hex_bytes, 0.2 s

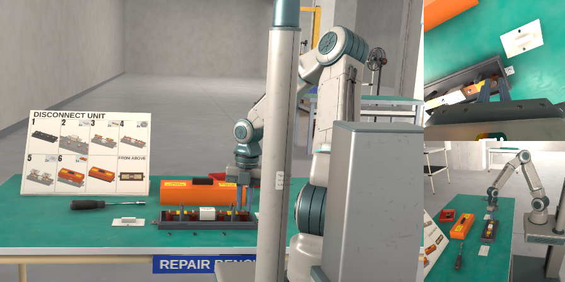R 110 437 1317, -1 100 0, 98 1 -21, 17. Base. Camera 1339, 1 18 98, 100 -4 0

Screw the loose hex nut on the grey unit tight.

8017FF8007F17F04FFD83800800800
